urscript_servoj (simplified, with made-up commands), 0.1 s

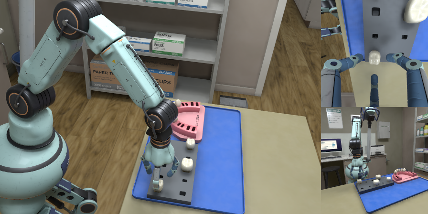R joints 33 20 108 8 44 7, 374 -250 90, 1 0 -100, 70 -72 1, 59, tips 0 -37 146, 33 19 147, -32 18 146. Torso joints 228. Base. Camera 246 -971 905, 13 80 -59, 99 -13 5
servoj([0.5751, 0.3455, 1.8828, 0.1422, 0.7654, 0.1307])
rq_move(149)
set_thumb([0.000, -0.037, 0.146])
set_index([0.033, 0.019, 0.147])
set_middle([-0.032, 0.018, 0.146])
set_torso([0.228])
set_base([0.000, 0.000, 0.0000])

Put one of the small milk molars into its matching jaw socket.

servoj([0.5737, 0.3448, 1.8824, 0.1395, 0.7651, 0.1324])
rq_move(160)
set_thumb([0.000, -0.032, 0.146])
set_index([0.029, 0.017, 0.147])
set_middle([-0.028, 0.016, 0.146])
set_base([0.000, 0.000, -0.0001])
